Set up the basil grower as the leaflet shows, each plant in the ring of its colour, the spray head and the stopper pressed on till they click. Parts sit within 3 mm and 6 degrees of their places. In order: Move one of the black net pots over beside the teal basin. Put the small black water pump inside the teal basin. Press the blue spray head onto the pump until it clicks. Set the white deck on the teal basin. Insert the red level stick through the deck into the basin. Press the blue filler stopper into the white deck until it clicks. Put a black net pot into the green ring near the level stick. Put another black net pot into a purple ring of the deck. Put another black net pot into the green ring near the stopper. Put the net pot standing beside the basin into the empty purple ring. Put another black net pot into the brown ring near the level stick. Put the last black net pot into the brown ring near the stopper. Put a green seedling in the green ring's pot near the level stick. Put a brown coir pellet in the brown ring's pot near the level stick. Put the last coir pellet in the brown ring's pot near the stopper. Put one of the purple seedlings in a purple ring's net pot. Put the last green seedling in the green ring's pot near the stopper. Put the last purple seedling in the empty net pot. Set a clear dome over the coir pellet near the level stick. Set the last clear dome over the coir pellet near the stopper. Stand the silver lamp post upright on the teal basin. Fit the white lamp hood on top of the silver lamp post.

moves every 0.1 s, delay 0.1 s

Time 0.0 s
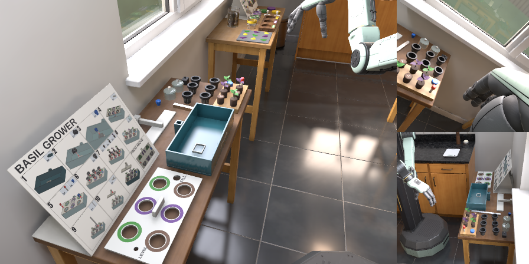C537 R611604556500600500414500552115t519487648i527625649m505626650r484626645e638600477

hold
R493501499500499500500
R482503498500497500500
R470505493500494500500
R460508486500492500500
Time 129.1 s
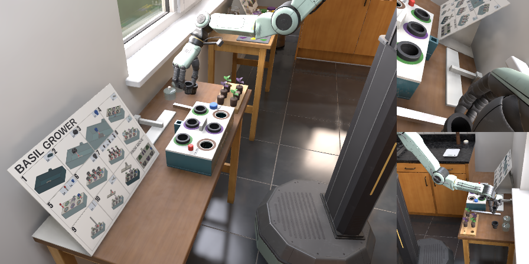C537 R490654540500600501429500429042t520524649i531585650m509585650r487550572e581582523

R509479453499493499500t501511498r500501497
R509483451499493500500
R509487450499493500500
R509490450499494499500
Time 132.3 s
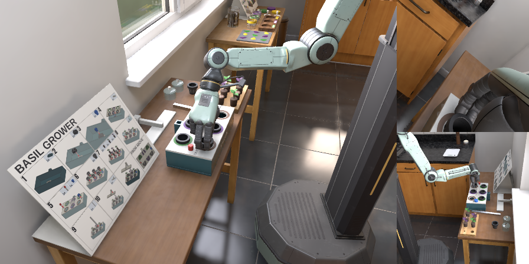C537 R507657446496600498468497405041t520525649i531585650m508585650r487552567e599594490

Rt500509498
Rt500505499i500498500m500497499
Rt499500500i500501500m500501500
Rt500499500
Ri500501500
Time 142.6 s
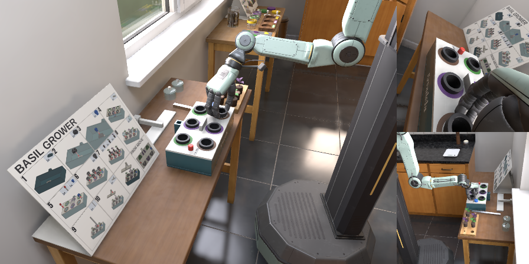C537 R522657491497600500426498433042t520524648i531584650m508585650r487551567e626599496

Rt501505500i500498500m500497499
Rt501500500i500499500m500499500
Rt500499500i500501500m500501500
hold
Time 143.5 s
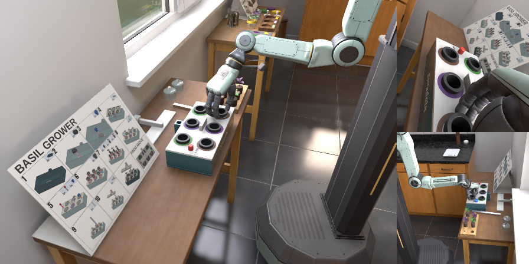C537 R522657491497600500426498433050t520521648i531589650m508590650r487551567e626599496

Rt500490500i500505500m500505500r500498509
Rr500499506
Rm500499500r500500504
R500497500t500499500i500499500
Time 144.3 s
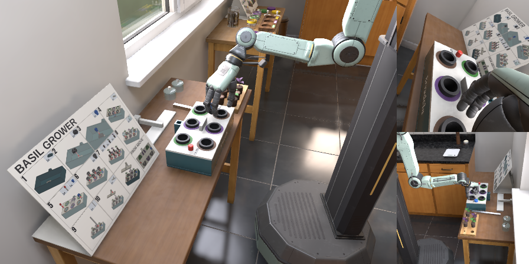C537 R522653491497600500426497432066t520511649i531596650m508596650r487549579e627599496

hold
R500499500
hold
hold
R502493506t500503500i500496500m500497500
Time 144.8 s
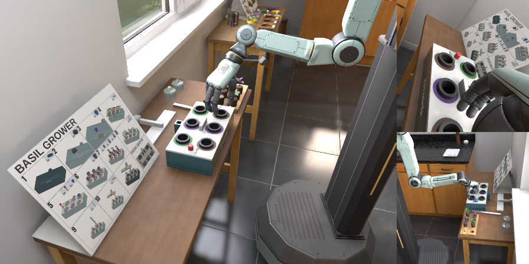C537 R522651491497600500426497433061t520516649i531596650m508596650r487549579e626599496

R505486513t500504500i500495500m500495500
R511485525500500499500t500504500i500495500
R516488536500501499500t500504500i500495500m500495500
R518493543500501499500t500504500i500495500m500495500
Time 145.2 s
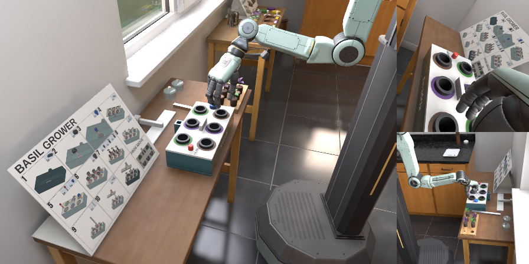C537 R525647497497600500426498433053t520519649i531592650m508592650r487549579e627599496

R519497545500501498500t500504500
R519501545t499500500i500499500m499500500
R518504545501501498500t500504500i500497500m500498500r500500499
R516509538t500501500i499500500m500499500r500500501
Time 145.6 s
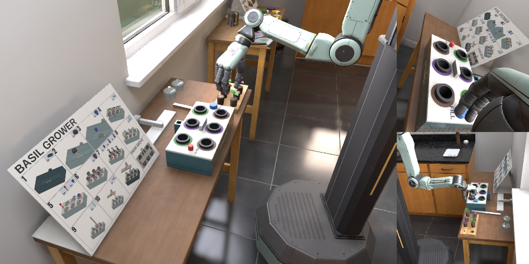C537 R533645517498600499425498434045t520523649i531587650m508588650r487549579e627599497

R513513530501500498500t500502500i500499500
R507515517501500498500i500501500r500500501
R502513506
R500508501i500501500
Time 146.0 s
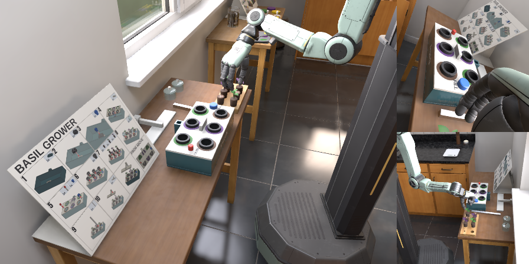C537 R539650530499600499425499434042t520525649i531586650m508587650r487549580e625599500

hold
hold
hold
hold
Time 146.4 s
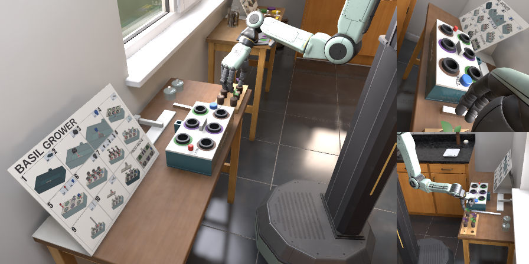C537 R539652530500600500425500434043t520525649i531587650m508587650r487549580e624599500

R500507501
R500515501
R500520500
R500521500
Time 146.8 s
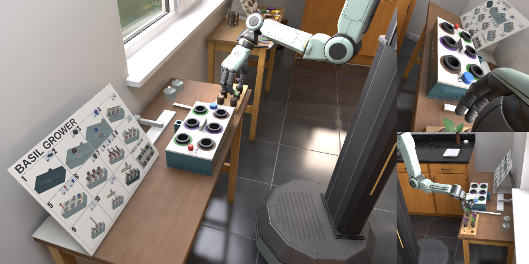C537 R539654531500600500425500434043t520525649i531587650m508587650r487549580e624599500

R501520500
R500519500
R500515500
R500509500
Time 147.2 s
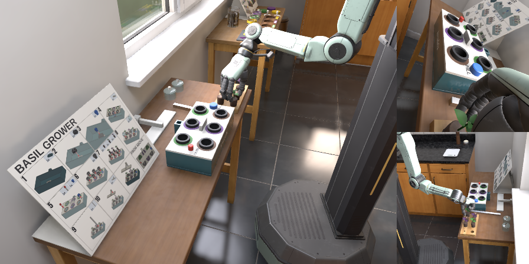C537 R539664531500600500425500434043t520525649i531587650m508587650r487549580e624599500

R500504500
hold
hold
hold
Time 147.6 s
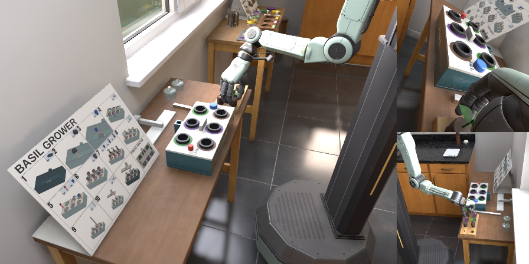C537 R539667531500600500425500434043t520525649i531587650m508587650r487549580e624599500

Rt500504500i500496500m500497500
Rt500506500i500495500m500495500
Ri500495500
Rt500505500i500495500m500495500
Rt500505500i500495500m500495500
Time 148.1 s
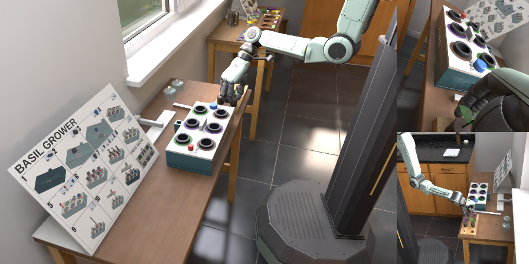C537 R539667531500600500425500434032t520530649i531582650m508582650r487549580e624599500

Ri500495500
Rt500505500i500495500m500495500
Rt500502500i500499500m500499500
Rt500506498i500498499m500498499r500500498
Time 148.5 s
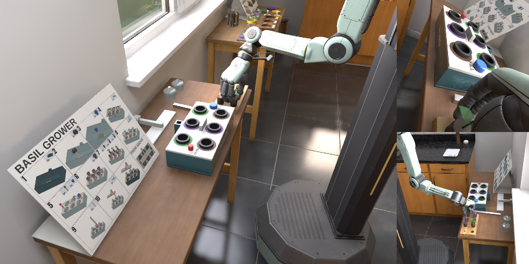C537 R539667531500600500425500434025t520533649i531577650m508578650r487549580e624599500

Rt501510497i499496498m500497498r500500496
R500495500t501511497m500496498
R500483500i499495498m500495498r500500496
R497472496500502500500i499494499r500500497
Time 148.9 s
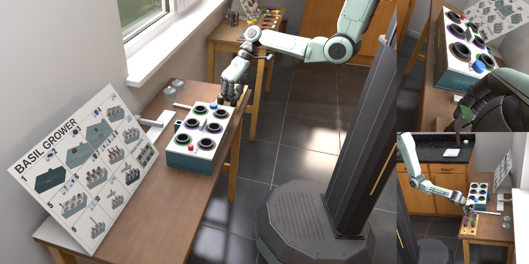C537 R539665531500600500425500434024t520535649i531578650m508578650r487549576e624599500

R492463488500506500500r500500497
R486461478500509500500r500501497
R480467469500511500500
R475474463499512500500r500501497
